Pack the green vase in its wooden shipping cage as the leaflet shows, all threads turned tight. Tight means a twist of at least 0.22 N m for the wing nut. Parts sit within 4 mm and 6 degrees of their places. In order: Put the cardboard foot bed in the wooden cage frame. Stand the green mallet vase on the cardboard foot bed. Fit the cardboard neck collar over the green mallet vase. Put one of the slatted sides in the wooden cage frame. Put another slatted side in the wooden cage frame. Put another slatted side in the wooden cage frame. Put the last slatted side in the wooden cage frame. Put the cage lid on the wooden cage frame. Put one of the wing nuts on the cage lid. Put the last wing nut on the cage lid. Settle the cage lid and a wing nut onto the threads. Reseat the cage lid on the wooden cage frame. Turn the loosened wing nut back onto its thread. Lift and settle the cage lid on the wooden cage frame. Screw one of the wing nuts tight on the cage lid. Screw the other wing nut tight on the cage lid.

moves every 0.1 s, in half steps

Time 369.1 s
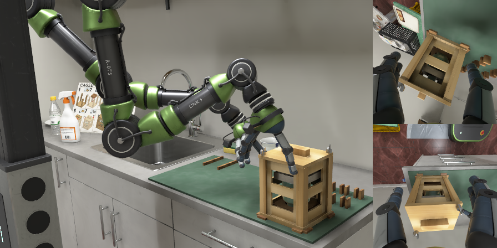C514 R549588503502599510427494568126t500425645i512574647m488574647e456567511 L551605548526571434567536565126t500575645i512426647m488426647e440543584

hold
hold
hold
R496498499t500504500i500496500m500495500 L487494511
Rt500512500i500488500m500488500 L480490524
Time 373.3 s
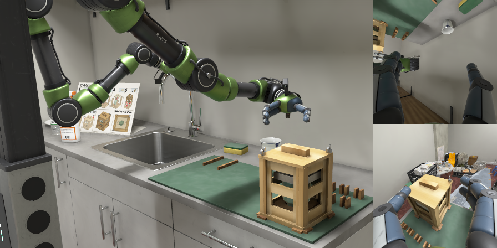C514 R573572551473521406404500527098t500442646i512557647m488557647e506535556 L505552649582557492514492599126t500575645i512426647m488426647e391566600

R496528499e505522505 L496528499e502530502
R497542497e505534505 L496542499e502542502
R497552497e509536506 L498554500e500548500
R497558497e510534509 L498560500e498550500
R496552499e509536506 L498554500e500550500
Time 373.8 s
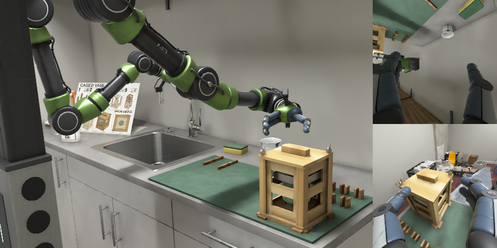C514 R573581551473521406404500527098t500442646i512557647m488557647e507542556 L505562649582557492515493599126t500575645i512426647m488426647e391574600

R496548499e507540506 L496548499e502550500
R496546499e505542503 L496546499e503550503
R497546497e505544503 L498546500e503550503
R497546497e505542503 L498548500e503550503
R497546497e505542503 L498546500e503550503
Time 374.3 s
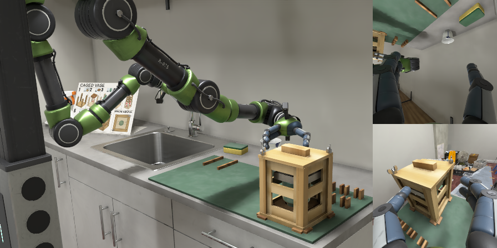C514 R573592551473521406404500527098t500442646i512557647m488557647e507552556 L505573649582557492514493599126t500575645i512426647m488426647e390585600

R497544497e505542503 L498546498e503550503
R497544497e503544503 L498544498e503548503
R496544499e505542503 L498546498e503548503
R496544499e505542503 L498546500e503548503
R496546499e505542505 L496548499e503550503
